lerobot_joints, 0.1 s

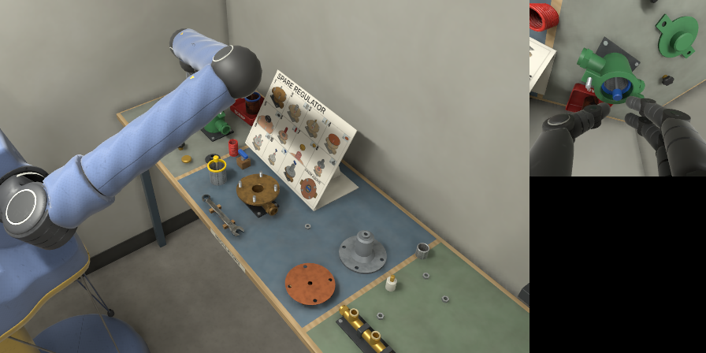R joints 119 22 -115 107 -50 -4 67, 846 64 164, 46 27 -85, -35 93 11, 24, tips 0 -24 176, 15 22 178, -15 23 178. Torso joints 566. Base. Camera -140 -1196 1233, 51 52 -68, 70 -72 -2
{"j1.pos": 119.4, "j2.pos": 22.2, "j3.pos": -115.4, "j4.pos": 106.9, "j5.pos": -49.9, "j6.pos": -4.3, "j7.pos": 66.6, "grip.pos": 16, "thumb_x.pos": 0.0, "thumb_y.pos": -23.8, "thumb_z.pos": 176.4, "index_x.pos": 15.2, "index_y.pos": 22.4, "index_z.pos": 177.9, "middle_x.pos": -15.2, "middle_y.pos": 22.8, "middle_z.pos": 178.2, "t1.pos": 566.0, "forward.pos": 0.0, "left.pos": 0.0, "turn_left.pos": 0.0}

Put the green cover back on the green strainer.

{"j1.pos": 119.6, "j2.pos": 21.7, "j3.pos": -115.4, "j4.pos": 106.7, "j5.pos": -50.3, "j6.pos": -3.3, "j7.pos": 65.6, "grip.pos": 17, "thumb_x.pos": 0.0, "thumb_y.pos": -26.2, "thumb_z.pos": 176.5, "index_x.pos": 15.2, "index_y.pos": 24.6, "index_z.pos": 177.9, "middle_x.pos": -15.2, "middle_y.pos": 24.7, "middle_z.pos": 178.2, "t1.pos": 566.2, "forward.pos": 0.0, "left.pos": 0.0, "turn_left.pos": 0.0}
